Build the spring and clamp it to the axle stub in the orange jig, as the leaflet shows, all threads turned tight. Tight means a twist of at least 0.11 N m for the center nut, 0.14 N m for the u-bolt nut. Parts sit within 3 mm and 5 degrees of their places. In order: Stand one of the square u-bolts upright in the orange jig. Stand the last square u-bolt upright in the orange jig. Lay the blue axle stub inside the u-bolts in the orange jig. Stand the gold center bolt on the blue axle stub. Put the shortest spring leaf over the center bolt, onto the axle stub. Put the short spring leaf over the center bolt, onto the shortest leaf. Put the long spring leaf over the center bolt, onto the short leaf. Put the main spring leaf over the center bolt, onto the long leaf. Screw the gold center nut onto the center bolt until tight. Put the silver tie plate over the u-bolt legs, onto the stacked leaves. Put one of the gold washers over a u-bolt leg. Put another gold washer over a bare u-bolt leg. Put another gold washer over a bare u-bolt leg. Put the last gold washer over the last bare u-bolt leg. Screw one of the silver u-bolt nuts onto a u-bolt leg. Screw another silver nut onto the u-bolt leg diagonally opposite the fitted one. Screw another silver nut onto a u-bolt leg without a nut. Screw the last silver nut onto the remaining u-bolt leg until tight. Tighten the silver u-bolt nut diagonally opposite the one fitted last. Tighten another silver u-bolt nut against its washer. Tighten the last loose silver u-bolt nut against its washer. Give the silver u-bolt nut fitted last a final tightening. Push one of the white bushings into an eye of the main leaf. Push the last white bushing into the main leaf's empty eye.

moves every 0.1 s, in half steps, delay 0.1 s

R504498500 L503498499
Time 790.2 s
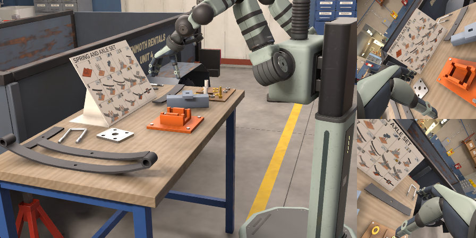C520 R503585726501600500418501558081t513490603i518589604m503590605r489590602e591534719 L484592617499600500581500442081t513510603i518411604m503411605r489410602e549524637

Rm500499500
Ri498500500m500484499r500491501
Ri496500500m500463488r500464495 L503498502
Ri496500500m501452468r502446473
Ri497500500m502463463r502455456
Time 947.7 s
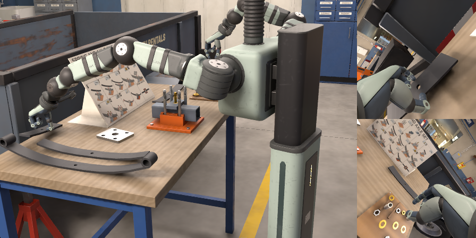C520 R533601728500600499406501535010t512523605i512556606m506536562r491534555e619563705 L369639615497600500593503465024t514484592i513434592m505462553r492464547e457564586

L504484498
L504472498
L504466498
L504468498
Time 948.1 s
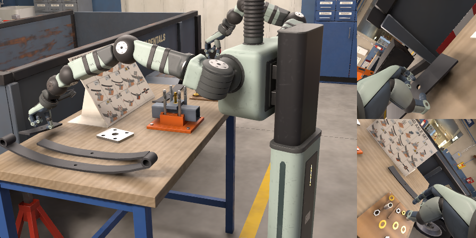C520 R533601728500600499406501535010t512523605i512556606m506536562r491534555e619563705 L369636615497600501593503465024t514484592i513434592m505462553r492464547e457562585

L502472497
L502478497
hold
L501492498
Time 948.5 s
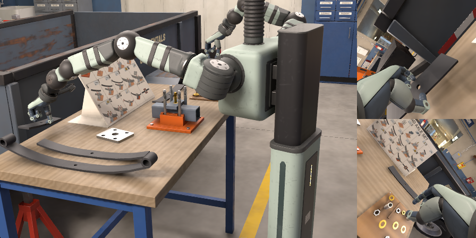C520 R533601728500600499406500535010t512523605i512556606m506536562r491534555e619563705 L369632615497600500593503465024t514484592i513434592m505462553r492464547e458560585

hold
hold
hold
Lt499482492
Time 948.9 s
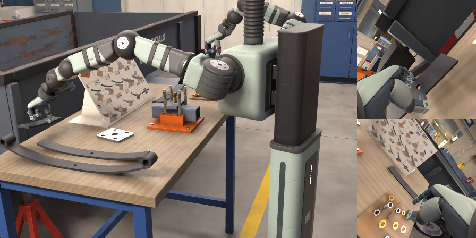C520 R533601728500600499406501535010t512523605i512556606m506536562r491534555e619563705 L369631615497600500593503465024t514484592i513434592m505462553r492464547e458560585

L504494498
hold
hold
hold
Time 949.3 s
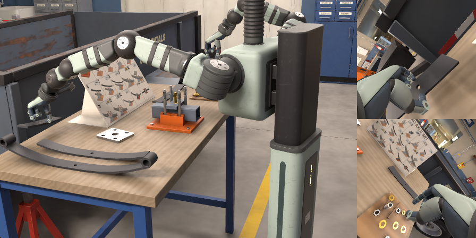C520 R533601728500600499406501535010t512523605i512556606m506536562r491534555e619563705 L369631615497600500594503465024t513484591i513434592m505462553r492464547e458559585

B497501500
B489506500
B478512500
B466518500
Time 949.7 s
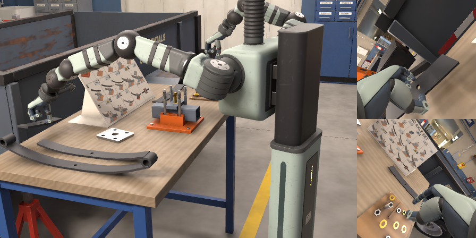C520 R534601727500600498406501535010t512523605i512556606m506536562r491534555e619563704 L370632614497600500593503465024t513484591i513433592m505462553r492464547e459559583

L506490487 B456523501
B449527501
B445529501
B444530500
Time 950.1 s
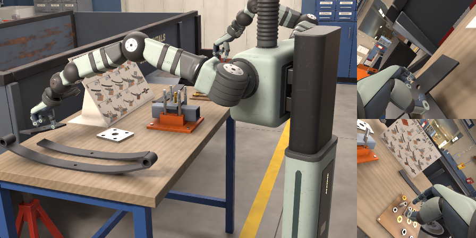C520 R541601712500600499406500535010t512523605i512556606m506536562r491534555e628564686 L377631598497600500594503465024t513484591i513433592m505462553r492464547e468558565

B446529500
B450527500
B457523501
B466518500
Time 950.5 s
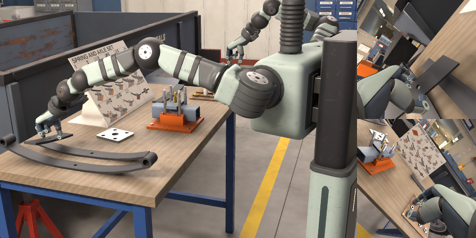C520 R554600685500600499406500535010t512523605i512556606m506536562r491534555e639563663 L390631571497600501594503465024t513484591i513433592m505462553r492464547e479559542

B477512500
B488506500
hold
hold
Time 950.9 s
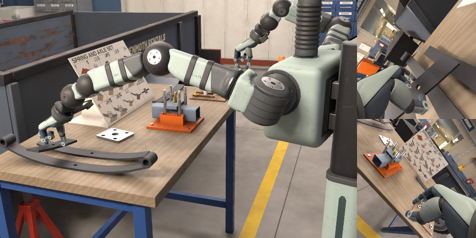C520 R559600673500600499406500535010t512523605i512556606m506536562r491534555e644563652 L396631560497600501594503465024t513484591i513433592m505462553r492464547e484560531

hold
hold
hold
hold
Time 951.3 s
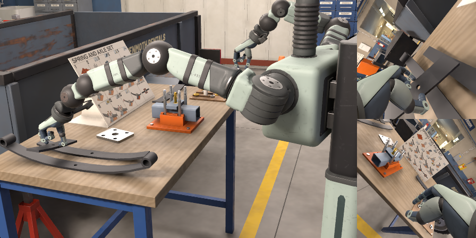C520 R559601675500600499406501535010t512523605i512556606m506536562r491534555e645563652 L396631561497600500594503465024t513484591i513433592m505462553r492464547e484559531

hold
hold
hold
hold
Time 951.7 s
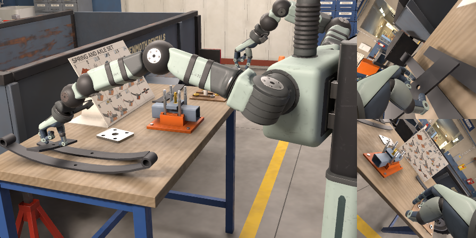C520 R559601674500600499406500535010t512523605i512556606m506536562r491534555e645563652 L396631560497600500594503465024t513484591i513433592m505462553r492464547e484559531

L513496501500502500500
L526498507503504499500
L541498514503508499500
L550498515504510498500
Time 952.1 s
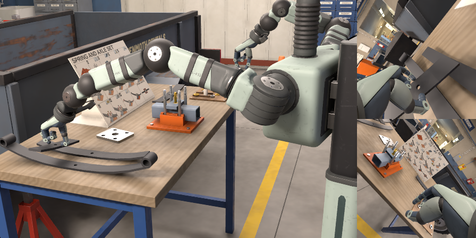C520 R559601674500600499406501535010t512523605i512556606m506536562r491534555e645563652 L398631561497600501593503464024t513484591i513433592m505462553r492464547e486557532

L558500521504510498500
L564502522504510498500
L568504524505512496500
L568504524507514497500
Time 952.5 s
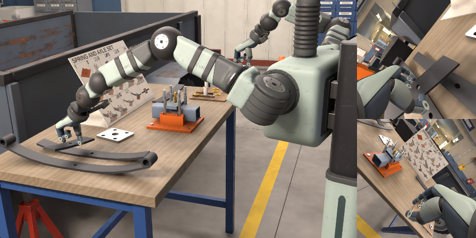C520 R559601674500600499406501535010t512523605i512556606m506536562r491534555e645563652 L410633566499600504590503457024t513484591i513433592m505462553r492464547e491550535

L566502523507514497500
L566502523505512496500
L566502523503512495500
L566504526505512496500
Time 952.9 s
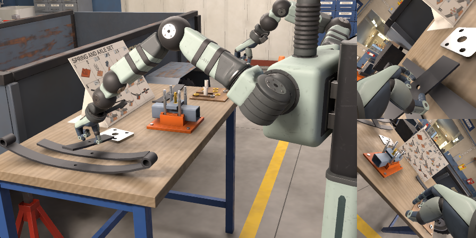C520 R559601674500600499406501535010t512523605i512556606m506536562r491534555e645563652 L424634572502600508586502449024t513484591i513433592m505462553r492464547e496544537

L565504525505512496500
L566502523505512496500
L564502522505512496500
L566504523502514497500
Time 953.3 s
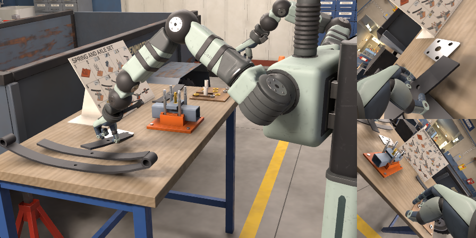C520 R559601674500600499406501535010t512523605i512556606m506536562r491534555e645563652 L438636578506599511581502441024t513484591i513433592m505462553r492464547e501540540

L566504523503514495500
L564502522505512496500
L564504522505512496500
L566504523503512495500e522498521
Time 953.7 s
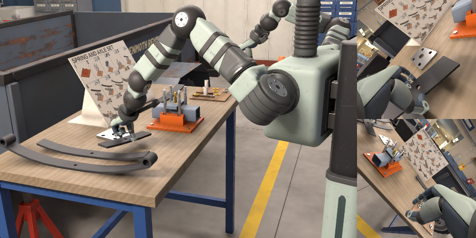C520 R559601674500600499406501535010t512523605i512556606m506536562r491534555e645563652 L450637582509599512576501434024t513484591i513433592m505462553r492464547e505538542

L565502525503512495500e523498520
L563504524503512495500e513496506
L560504522503512495500e502494494
L553504517504510498500e501496498
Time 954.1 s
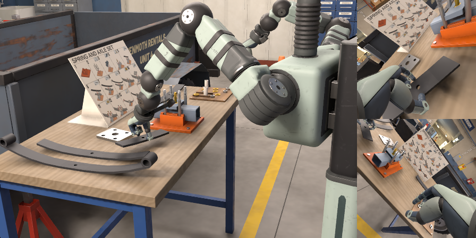C520 R560601674500600499406501535010t512523605i512556606m506536562r491534555e645563652 L465639589514598514569500427024t512484591i513433592m505462553r492464547e510537545

L543504514504508498500t502482493
L536506511502508497500
L522508507
L512508503e489508498
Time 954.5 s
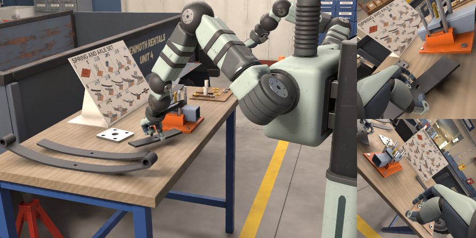C520 R559601674500600499406500535010t512523605i512556606m506536562r491534555e645563652 L475641593517597514563500423024t513484591i513433592m505462553r492464547e510536546

L506504499e483504486
Le486502489
hold
L501496498
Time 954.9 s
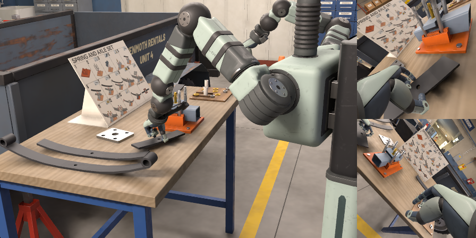C520 R559601674500600499406501535010t512523605i512556606m506536562r491534555e645563652 L477643594518597514563500422024t513484591i513433592m505462553r492464547e508537544

hold
hold
hold
hold
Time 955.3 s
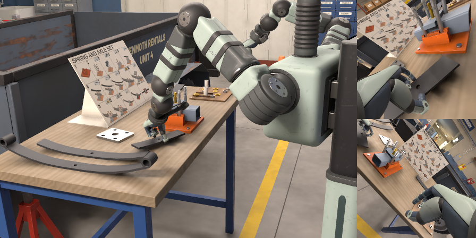C520 R560601674500600499406500535010t512523605i512556606m506536562r491534555e645563652 L477643594518597514563500422024t513484591i513433592m505462553r492464547e508537544

hold
L499496497
L498496496
hold
hold
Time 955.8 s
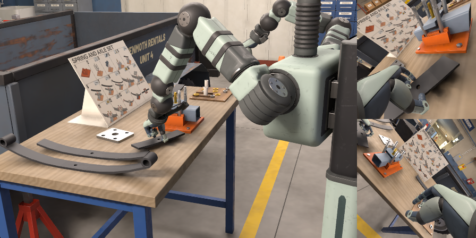C520 R559601674500600499406500535010t512523605i512556606m506536562r491534555e645563652 L476643594518597514563500422024t513484591i513433592m505462553r492464547e508537544

hold
L501504498
L501512498
L501514498
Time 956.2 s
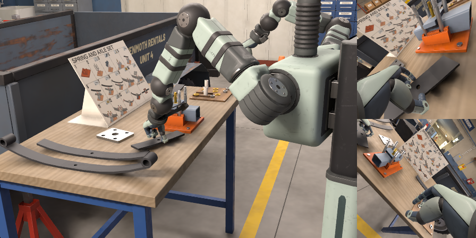C520 R560601674500600499406500535010t512523605i512556606m506536562r491534555e645563652 L476644594518597514563500422024t513484591i513433592m505462553r492464547e508537544

L499510497
L500504496
hold
hold
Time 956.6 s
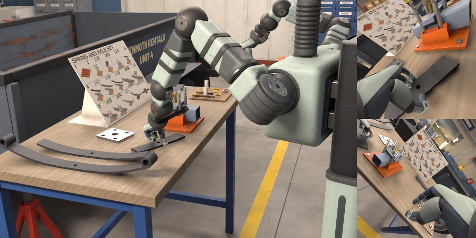C520 R560601674500600499406500535010t512523605i512556606m506536562r491534555e645563652 L476646594517597515563500422024t513484591i513433592m505462553r492464547e506539545

hold
L501502498t501490497i502510497
Lt500499500i500501500
Lt500501500i500499500
hold
Lt500501500i500498500
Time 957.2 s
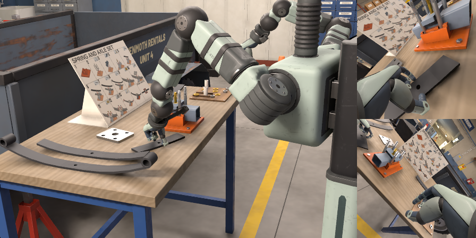C520 R560601674500600499406500535010t512523605i512556606m506536562r491534555e645563652 L476646594517597515563501422024t513485591i513434592m505462553r492464547e506539545

Lt500502500i500498500
Lt500506500i499494503
Lt499510503i499493506m500501504r500501504
Lt499507503i499495504m500501506
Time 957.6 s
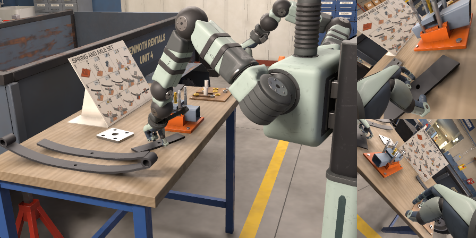C520 R560601674500600499406500535010t512523605i512556606m506536562r491534555e645563652 L476647594517597514563500422030t513489592i513429594m505463553r492464547e506540545

Li500499500m500501506r500501505
L499494497m500500505r500501505
L499480497i501500499m500500504
L501470498i501501500
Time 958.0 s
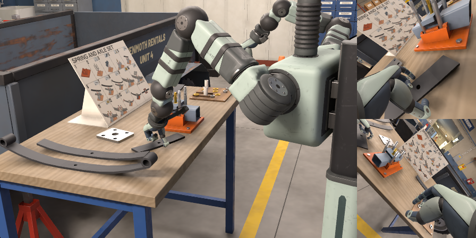C520 R560601674500600499406500535010t512523605i512556606m506536562r491534555e645563652 L476646594517597514563500422036t512494594i512427595m505464560r492466553e506539545

L502470497i500501500r500500501
L502478497
hold
hold
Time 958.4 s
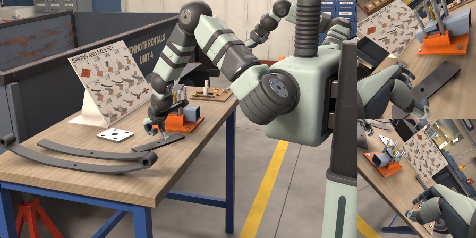C520 R560601674500600499406500535010t512523605i512556606m506536562r491534555e645563652 L477641593517597514563500422036t512494594i512427595m505464562r492466555e509535543

hold
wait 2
Rt500496501i500505501
Rt500486502i500516502
Rt500475501i500526500
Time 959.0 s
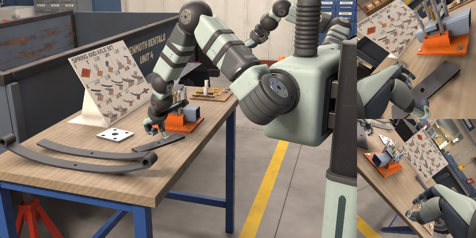C520 R560601674500600499406500535010t512523605i512556606m506536562r491534555e645563652 L477641593517597514563500422036t512494594i512427595m505464562r492466555e509535543

Rt500471498i500527497
Ri500519496
Rt500488497 L499498497
hold
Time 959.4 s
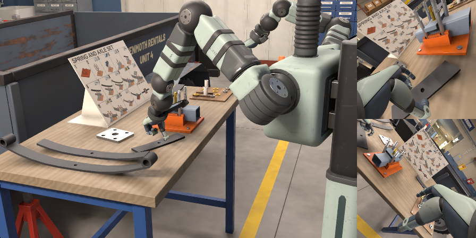C520 R560601674500600499406500535054t512495605i512585605m506536562r491534555e645563652 L477641593517597514563500422036t512494594i512427595m505464562r492466555e509535543

Ri501501500
hold
hold
R489500484499502502500t501501501i500493502 L489496488503500499500t500499499i500501499
R473502468497506501500t500505501i499490499e482490505 L475494477504500498500t501497500i501503500
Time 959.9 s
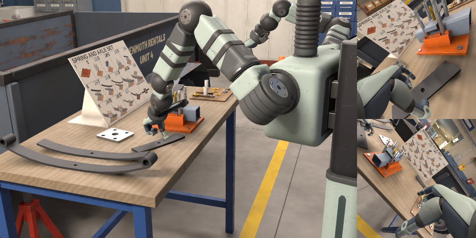C520 R560601674500600499406500535060t512490603i513589604m506536562r491534555e645563652 L476641593517597514563500422036t512494594i512427595m505464562r492466555e509535543

R453504448494510501500t500508501i499489496e470482509 L456490462505500496500t500499499i500501499
R438506434493514503500t500510497i500490490e460466507 L444488454508500495500t500500499i500500499
R427506422492516505500t500510494i500496494e450450504 L444492454508500495500
R423508417491518506500i500497494 L455498459505500496500
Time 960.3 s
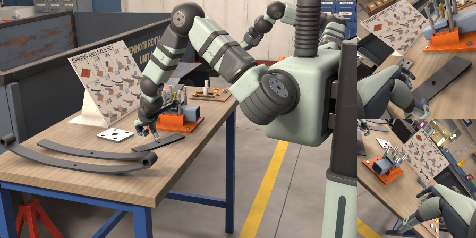C520 R551602665499600495409501541048t512496604i512576601m506536562r491534555e639559653 L468639587520596518563502422033t512493594i513429594m505464562r492466555e502536536

R421510416491518506500i500498496 L468504472504500498500
R421510416490518508500t501498493 L482510484
R419510415490520508500t499498491
R419510415490520508500t499502493 L499502497
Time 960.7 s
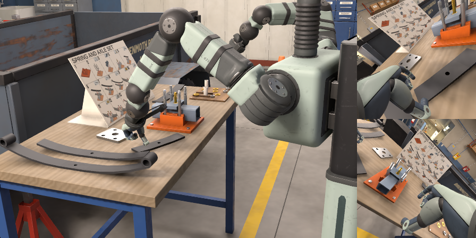C520 R533604647494599490415500552036t513505600i513572594m506536562r491534555e623545652 L461640581522595521563503422034t512493593i513429594m505464562r492466555e496539530

R422508414493518507500t500503500i500497500
R421508416492518509500t500500499i500501500
R421510416492520509500t500501497i500501500
R421510416492520509500t500501496
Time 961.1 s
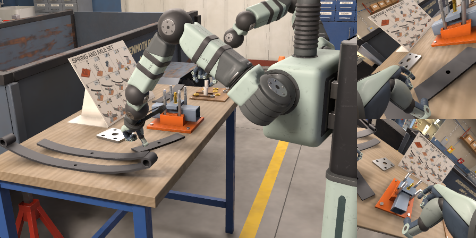C520 R518606632488598486422499562034t512506596i513570594m506536562r491534555e600535644 L460640581522595521563503422034t512493593i513429594m505464562r492466555e496539530

R421510416493518507500
R426516419493518507500
R441536433495514508500
R456560450496510507500
